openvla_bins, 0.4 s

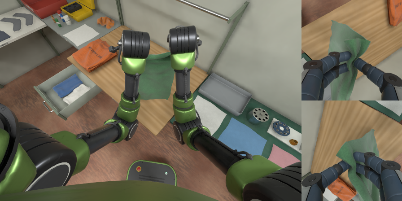R 117 -219 631, 6 13 99, -13 98 -13, 2, tips 0 -9 143, 12 10 145, -12 10 145. L -85 -195 617, -10 15 98, -26 -96 12, 4, tips 0 12 143, 12 -9 144, -12 -9 144. Base. Head 8 60. Camera 1719, 0 -50 -87

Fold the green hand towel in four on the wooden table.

128 140 149 128 128 128 0 128 128 128 128 128 128 128 128 128 128 139 148 128 128 128 0 128 128 128 128 128 128 128 128 128 128 128 128 128 128
